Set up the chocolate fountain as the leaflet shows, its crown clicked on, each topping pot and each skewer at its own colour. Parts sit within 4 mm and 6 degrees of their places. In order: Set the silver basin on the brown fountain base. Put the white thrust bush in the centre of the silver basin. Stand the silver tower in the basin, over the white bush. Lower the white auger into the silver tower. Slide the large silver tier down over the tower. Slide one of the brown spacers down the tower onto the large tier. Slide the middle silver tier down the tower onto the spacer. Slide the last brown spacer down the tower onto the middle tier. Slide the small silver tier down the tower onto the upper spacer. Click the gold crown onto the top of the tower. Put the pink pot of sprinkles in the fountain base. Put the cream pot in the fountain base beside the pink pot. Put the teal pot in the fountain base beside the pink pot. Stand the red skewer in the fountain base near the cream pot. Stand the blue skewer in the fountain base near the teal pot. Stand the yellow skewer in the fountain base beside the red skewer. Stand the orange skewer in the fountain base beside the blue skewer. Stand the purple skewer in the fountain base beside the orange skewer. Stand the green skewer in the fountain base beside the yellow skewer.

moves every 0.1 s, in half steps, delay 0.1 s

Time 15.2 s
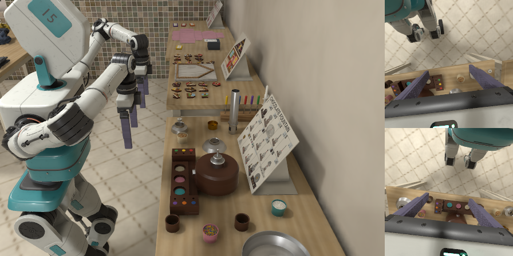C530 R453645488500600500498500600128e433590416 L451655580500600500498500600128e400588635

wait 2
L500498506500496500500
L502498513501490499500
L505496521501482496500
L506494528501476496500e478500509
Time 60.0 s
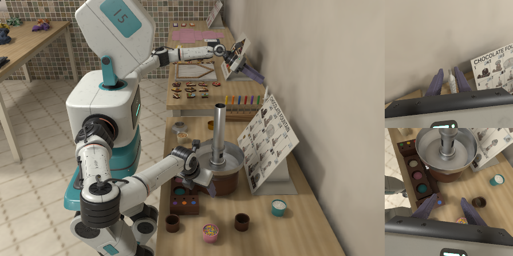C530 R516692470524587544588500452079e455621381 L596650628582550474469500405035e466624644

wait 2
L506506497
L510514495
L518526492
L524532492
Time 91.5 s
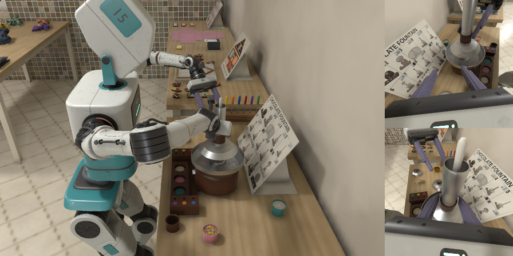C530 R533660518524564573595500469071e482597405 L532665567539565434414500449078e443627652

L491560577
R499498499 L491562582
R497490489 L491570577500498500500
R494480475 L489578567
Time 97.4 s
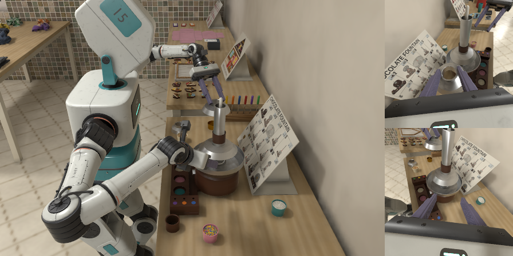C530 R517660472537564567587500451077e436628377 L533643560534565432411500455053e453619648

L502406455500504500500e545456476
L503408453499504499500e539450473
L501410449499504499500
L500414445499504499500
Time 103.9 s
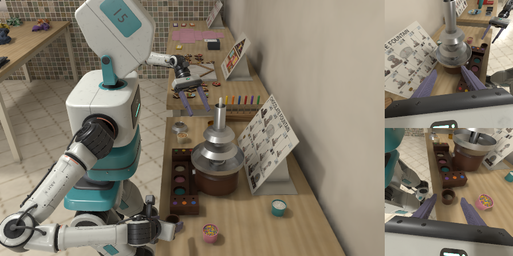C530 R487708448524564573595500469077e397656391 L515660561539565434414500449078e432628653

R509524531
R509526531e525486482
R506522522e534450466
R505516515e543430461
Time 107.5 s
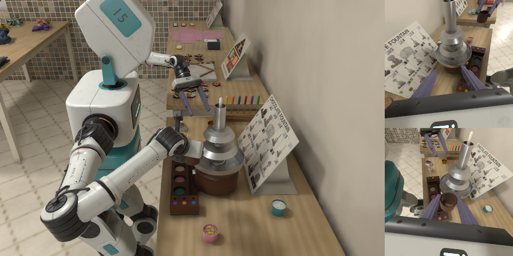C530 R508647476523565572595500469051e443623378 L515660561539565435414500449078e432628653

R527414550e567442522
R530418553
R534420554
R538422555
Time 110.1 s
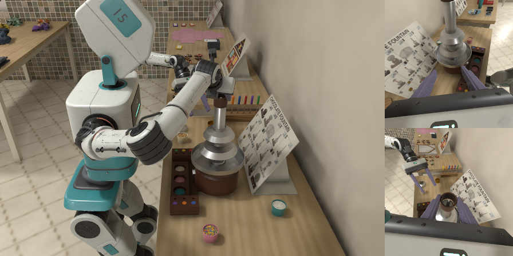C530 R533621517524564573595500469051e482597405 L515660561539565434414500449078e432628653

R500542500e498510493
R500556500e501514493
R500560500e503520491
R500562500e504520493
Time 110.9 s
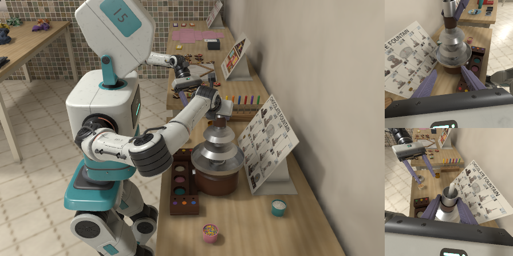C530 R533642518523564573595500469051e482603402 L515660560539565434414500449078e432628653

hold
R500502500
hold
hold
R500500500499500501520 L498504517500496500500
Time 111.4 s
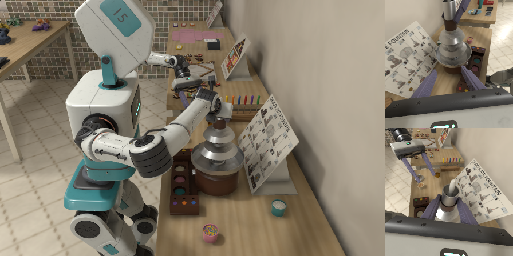C530 R533643518523564573595500469051e482603402 L515660560539565434414500449078e432628653

L493510537500492500500
R500500500500500500500 L488518563500486500500
L484524587500480500500e409538488
L480528600500476500500e402542479
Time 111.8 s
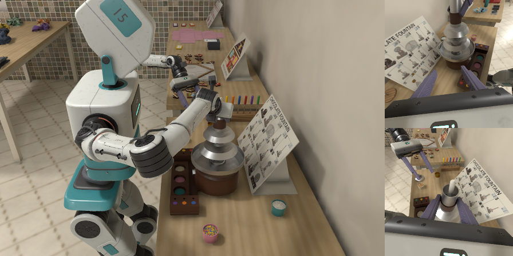C530 R533643517523565573595501469072e483604402 L513664574546564439420500440078e417633652

R499498499 L479532601500476500500e406538472
R495488487 L467540593501476501500
R494478472 L456546585501476501500
R490474449497502500500 L447548579500476500500
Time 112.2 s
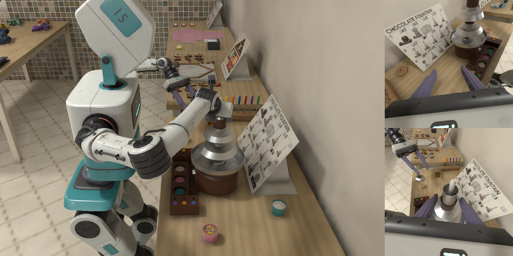C530 R532640514523564573595501469071e480604400 L506672595557564449433500426078e395641644

R489480427493504502509 L443552575500476500500e405526432
R497510412487506505500 L440554572501476501500e414524427
R510544405482510508500 L440554570501476501500e424512426
R516564405479512508500 L440556567501476501500e434482433
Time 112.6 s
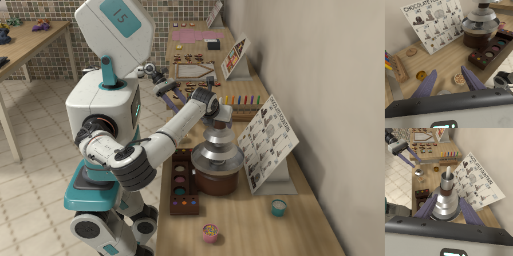C530 R532642496525571566593501464071e471607392 L493684612566564460448500415078e374645627

R516568408476514508500 L438558565500476503500e446430452
R510570413476514511500 L440558564499476501500e468382478
R506566421476514511500 L447558562500478500500e490380496
R501552438480512509500 L473556546503482500500e513428515
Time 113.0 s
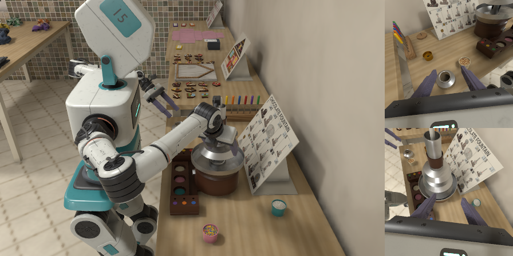C530 R534657476525583550589500455080e466610388 L480697626572564472464499407078e366625621

R497534456486508506500 L502550521501488501500e526474530
R498516476 L523540502e532494539
L527528495e534500537
R500500500 L517516494
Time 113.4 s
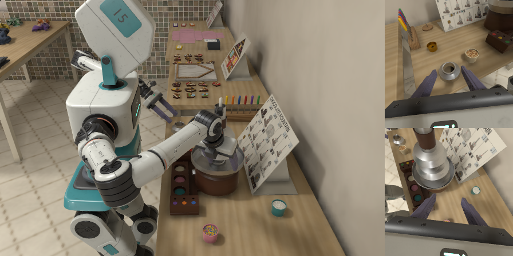C530 R533662470524586544587500451080e465611387 L483706628573564476469500405078e373623628

hold
hold
hold
hold
Le497506497
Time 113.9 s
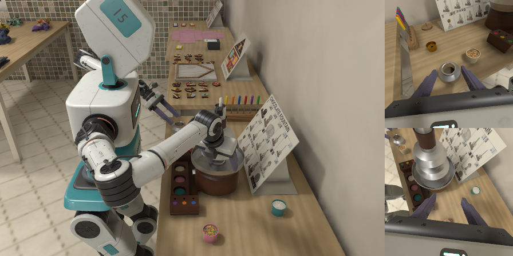C530 R533662470524587544587500451080e465611387 L483707628573564476469500405078e373622629

Le488524489
Le483534484
Re499500499 L500500500e482540481
Le482546478
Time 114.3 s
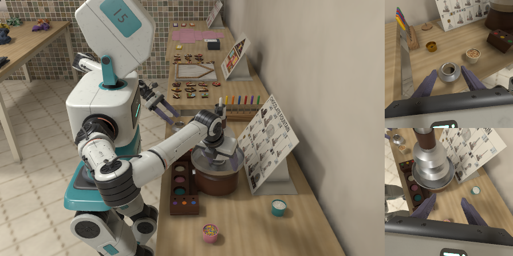C530 R533662470524587544587500452080e465611387 L484707628573564476469500405078e370629625

Le484548476
hold
hold
L503502500
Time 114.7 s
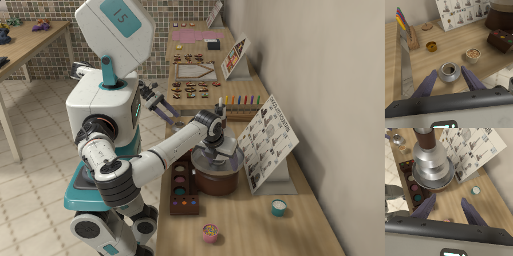C530 R533662470524587544587500452080e465611387 L484707628573564476469500405078e368635622

L510506498
L517512497503500500500
L521518495e524484530
L522520494e531478537
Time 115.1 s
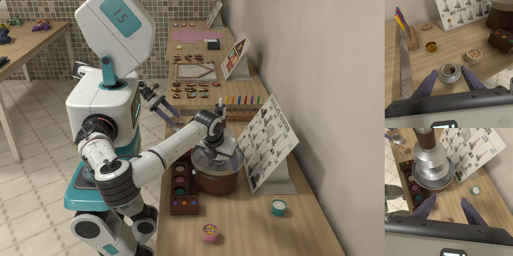C530 R533662470524587544587500452080e465611387 L486709627573564477469501405078e372634627

L521518495e529484533
L515514495e522490523
L508506497e515492514
hold
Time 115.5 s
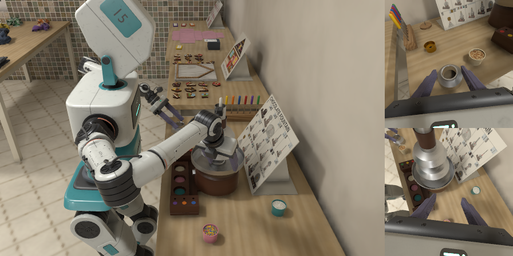C530 R533662470524587544587500452080e465611387 L490712626573565477469501405078e377631632

hold
L500500500500500500460
L500500500500500500460
L500500500500500500460
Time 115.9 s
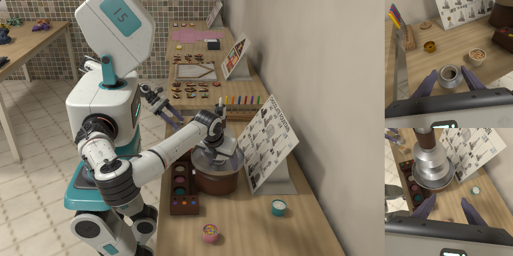C530 R533662470524587544587500452080e465611387 L490713626573565477469501405078e377631632

L500500500500500500460
L500500500500500500460
L500500500500500500490
L500500500500500500490
L500500500500500500490
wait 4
L500484500
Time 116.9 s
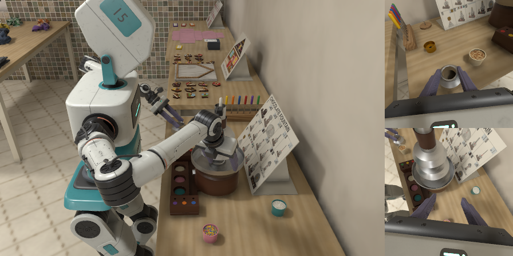C530 R533662470524587544587500452080e465611387 L490713626573565477469501405052e377631632

L503462497500502500500
R500500500 L511436486501508501500
L520416473500514500500
L527408460499516499500e506474503
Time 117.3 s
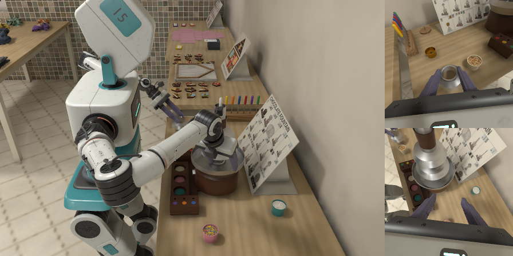C530 R533662470524587544587500451080e465611387 L493699623571565473464501407052e377623633

L533408454500516497500e510480507
L537410449500516497500e517480514
L538414445499516499500e527486520
L538416442499516499500e535490524
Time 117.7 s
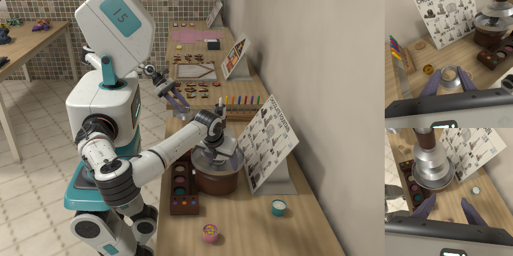C530 R533662470524587544587500452080e465611387 L500679612567565465452501412052e382618636

L538416442499516499500e539494529
L539416441499516499500e550502534
L539418438500516497500e559506536
L538420437500516497500
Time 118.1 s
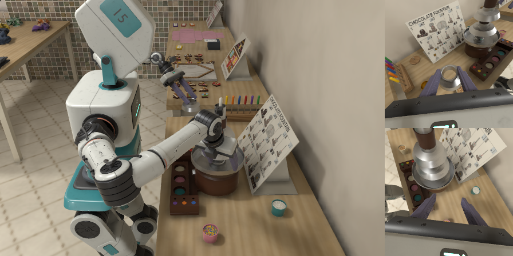C530 R533662470525587544587500451080e465611387 L508661598562566457442501419052e393618643

L535420437499516499500
L532420434499518499500
L531420433499518499500
L528420430499516499500
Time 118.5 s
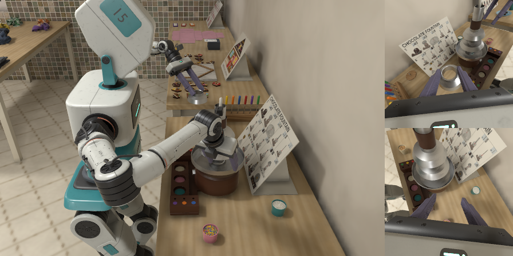C530 R533662470524587544587500451080e465611387 L515643584556566449432501427052e414621651

L522422427499516499500
L519424424499516499500
L516426422499516499500
Re500502500 L515428418499516499500e646502467
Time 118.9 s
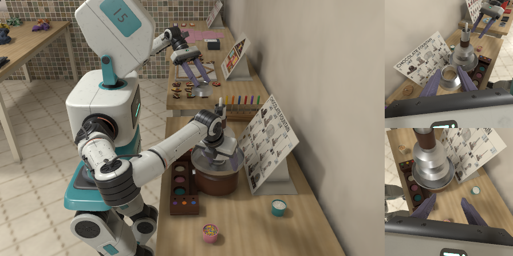C530 R533662470525587544587500451080e465611387 L519626567549565442423501436052e447628651

L513430413499516499500e632482454
L513434410499516499500e616466444
L514442409499516499500
L520452406499516499500
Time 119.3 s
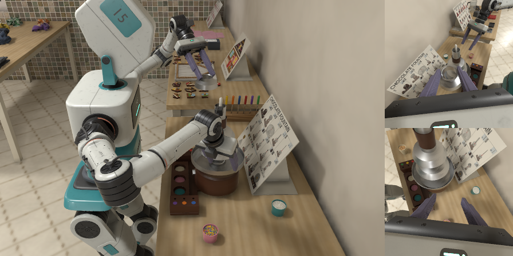C530 R533662470525587544587500451080e465611387 L522612547541565437416501446052e474621638

L525460403499516499500
L531474403499516499500
L535488404499516499500
L537500414499514499500
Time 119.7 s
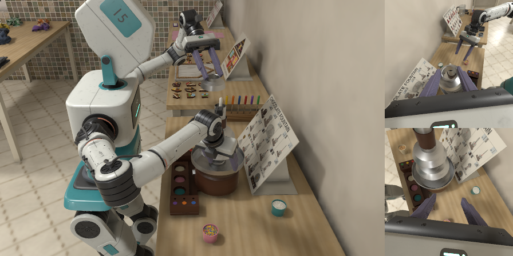C530 R533662470524587544587500451080e465611387 L529606525533566432410500457052e490615622

L533508430499510499500
L520508458499506499500
L509504484499504499500
L503500497
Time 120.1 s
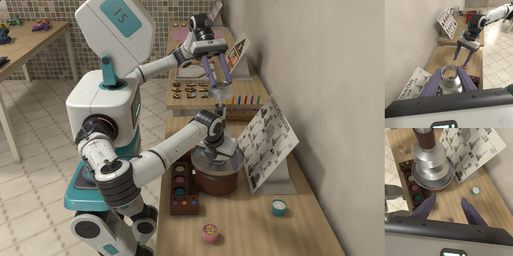C530 R533662470524587544587500452080e465611387 L533607515529565430407501463052e495614614

hold
hold
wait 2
L500514500
L500528500
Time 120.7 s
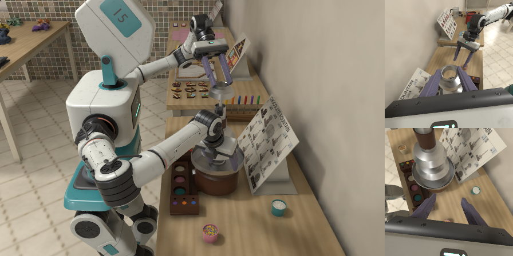C530 R533662470524587544587500452080e465611387 L533607515529565430407501463052e495615614

L500544500
L497556500
L497550500
L499536501
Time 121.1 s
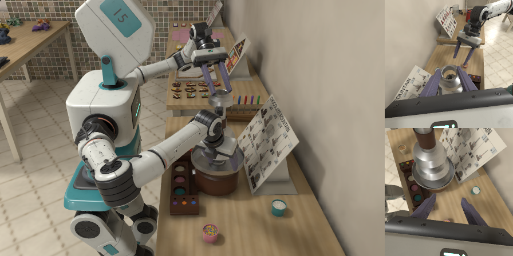C530 R533662470524587544587500452080e465611387 L533618515529565430407501463052e494622618

L499528501
L500526500
L500532500
L500542500
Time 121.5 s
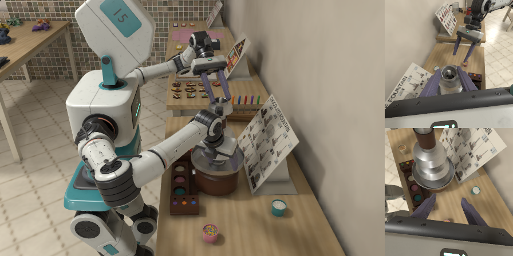C530 R533662470524586544587500452080e465611387 L533625515529565430407501463052e493626619

L500540500
L500534500
L500522500
L500512500
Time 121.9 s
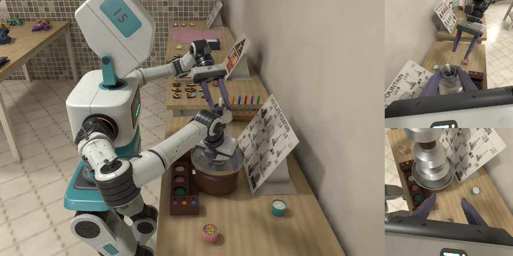C530 R533662470524587544587500452080e465611387 L533633515529565430407501463052e492631621

hold
hold
L500502500500500500519
hold
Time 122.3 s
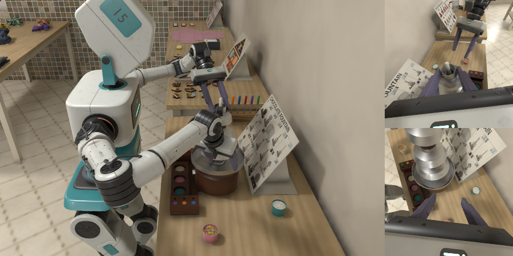C530 R533662470524587544587500452080e465611387 L533634515529565430407501463052e492631621

hold
L500500500
L499498501
L496488510
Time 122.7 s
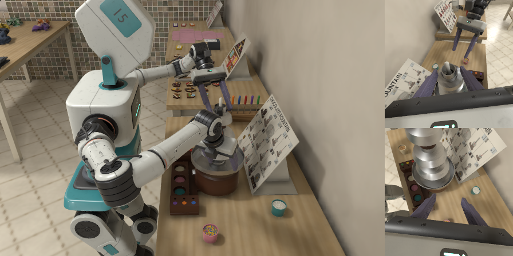C530 R533662470524587544587500452080e465611387 L533634515529565430407501463071e492631622

L492478523
L486470544500498500500
L483470561503496500510
L485490580504492501500
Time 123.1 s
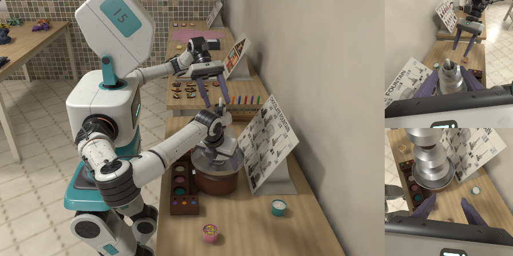C530 R533662470524586544587500452080e465611387 L531628524530565431408501461071e487629627

L490516592507488504500
L494530599507484504500
L497534599507484504500
L496538598509486505500
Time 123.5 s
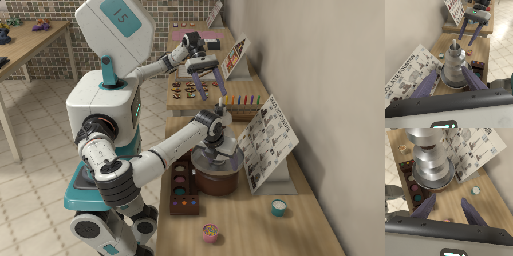C530 R533662470524586544587500452080e465611387 L529633546536569437413501451081e473631640

L499540598507486507500
L499544598506484505500
L500546596507484504500
L498548592507484504500
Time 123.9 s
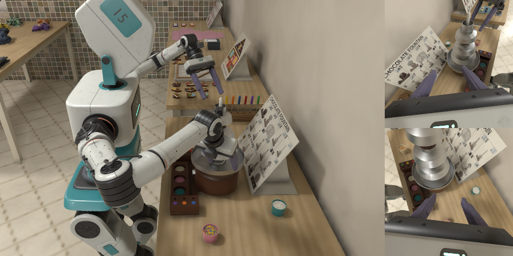C530 R533662470524586544587500452080e465611387 L529643568541573445419501441081e455632649

L501550592506484505500
L503554590506486505500
L503558588507486507500
L502560585507484507500
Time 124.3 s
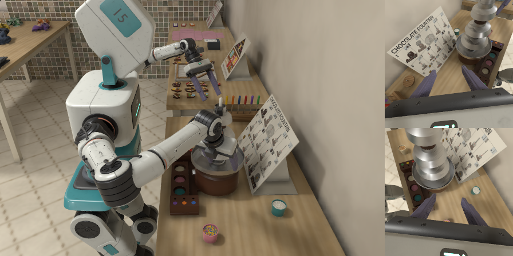C530 R533662470524586544587500452080e465611387 L530655588543577453426500432081e439629652

L504562583506484505500
L501566583506484505500
L501568583506484505500
L501568581506484505500
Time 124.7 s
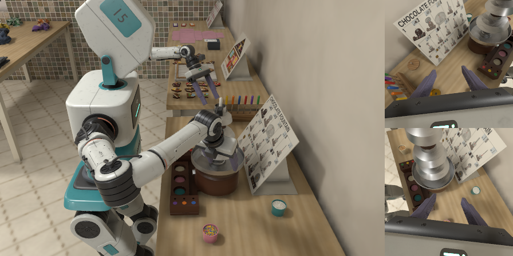C530 R533662470524586544587500452080e465611387 L530670606545581462435500424081e428625653

L499568579506484505500
L499568579506484505500
L499572576504484507500
L501576572504484507500
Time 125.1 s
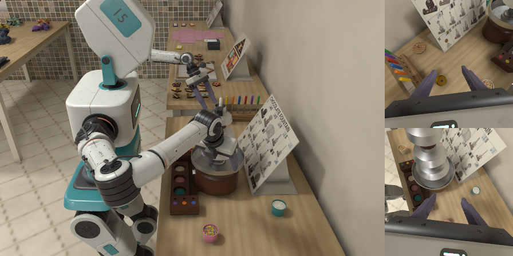C530 R533662470524586544587500452080e465611387 L530685624545584470445500417081e426623653

L503578564504486507500
L508580544504488504500
L513580521503490503500
L513564504
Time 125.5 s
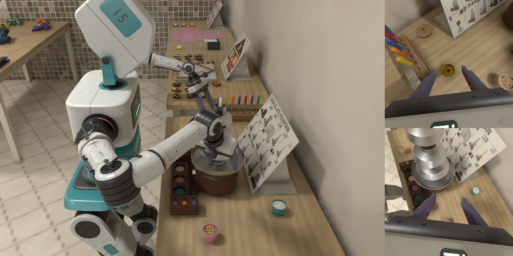C530 R533662470524586544587500452080e465611387 L532703634544587476452500412081e430627653

L513542498
L507520498
L501506499
L499500499
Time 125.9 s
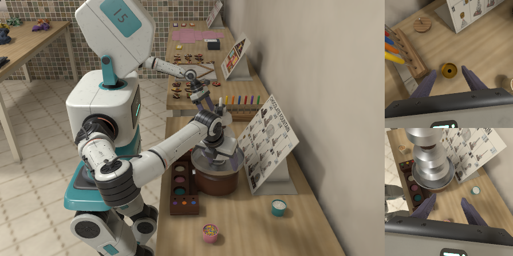C530 R533662470524587544587500452080e465611387 L534709634544587477453500412081e432629653

hold
hold
hold
L504510498
L507520496
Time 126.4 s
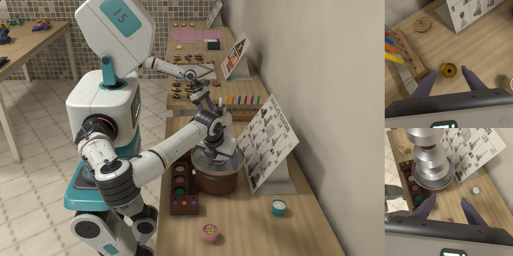C530 R533662470524587544587500452080e465611387 L534709633544587477453500412081e433629653

L508526494
L510528495
L508526497
L506522497
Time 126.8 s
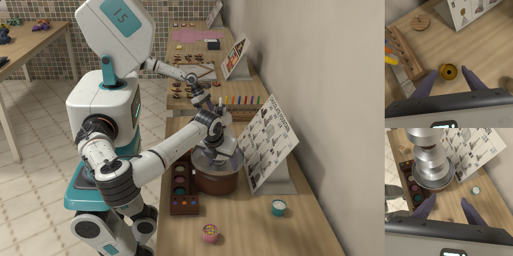C530 R533662470524587544587500452080e465611387 L536715632544587476453500412081e435633653

L501512499
hold
L500500500
L500500500500500500460
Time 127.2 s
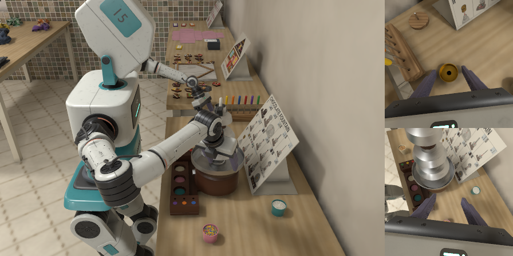C530 R533662470524587544587500452080e465611387 L536718632544587477453500412081e436633652

L500500500500500500460
L500500500500500500460
hold
L500500500500500500460
L500500500500500500490
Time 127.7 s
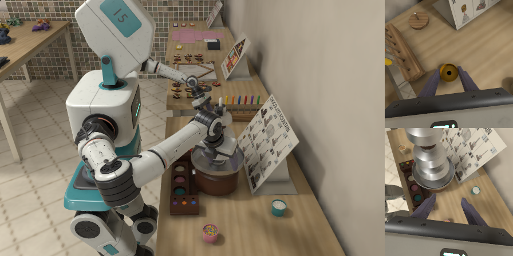C530 R533662470524587544587500452080e465611387 L536718632544587477453500412056e436633652

L500500500500500500490
L500500500500500500490
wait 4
L500484500
L501464499500502500500
L498436487500506500500
L496414475500508500500
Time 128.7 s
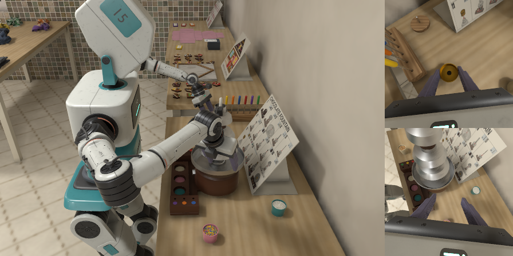C530 R533662470524587544587500452080e465611387 L536710631544587476451500413056e434631653

L495408459500510500500
L491412445500510500500
L492418435500510500500
L492420432499510501500
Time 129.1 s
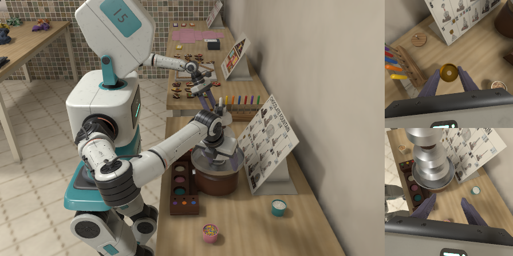C530 R533662470524587544587500452080e465611387 L534690619542587474445501416056e432628653

L492422427499510501500
L495426424500510500500
Re500502500 L498426424500510500500e539510496
L498426424497512500500
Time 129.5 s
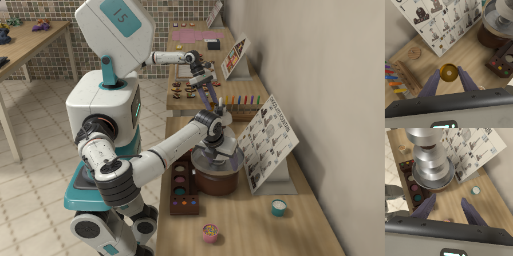C530 R533662470524587544587500452080e465611387 L533673603540587471439501421056e439630652

L499424425497512500500
L501426426499510501500
L502424428500510500500
L502422428500510500500
